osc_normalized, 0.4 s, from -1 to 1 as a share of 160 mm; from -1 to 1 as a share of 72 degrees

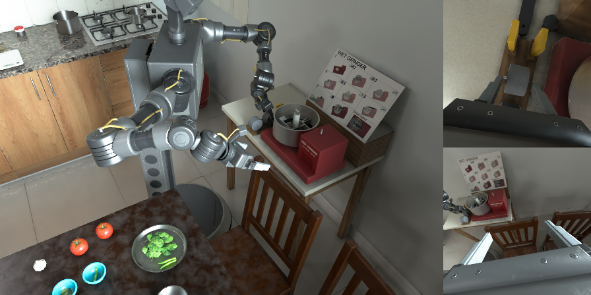R 355 -531 501, 68 44 -59, 58 -81 5, 110. L 471 261 79, 34 22 -91, 54 -84 0, 61. Base. Camera 296 -1383 1314, -4 74 -67, 100 4 -1

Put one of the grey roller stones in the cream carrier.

[0.000, 0.000, 0.000, 0.000, 0.000, 0.000, -1.00, -0.004, 0.000, -0.038, 0.000, 0.000, 0.000, -0.12, 0.000, 0.000, 0.000]
